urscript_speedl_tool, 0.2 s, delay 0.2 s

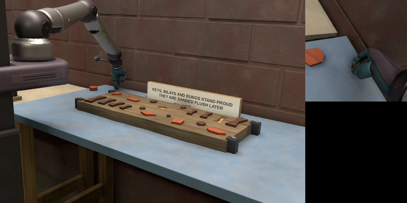R -195 425 1834, 0 100 0, 11 0 99, 8, tips 15 36 124, 24 59 125, 6 59 125, -10 40 64, -21 39 57. Base. Camera 444, 1 27 96, 100 -3 0

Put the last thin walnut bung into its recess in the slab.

speedl(in_tool([-0.031, -0.058, -0.181, 0.00, 0.00, 0.00]), a=5)
rq_move(255)
set_thumb([0.000, 0.000, 0.000])
set_index([0.000, 0.000, 0.000])
set_middle([0.000, 0.000, 0.000])
set_ring([0.000, 0.000, -0.007])
set_little([-0.003, -0.005, -0.002])
set_base([0.000, 0.000, 0.00])
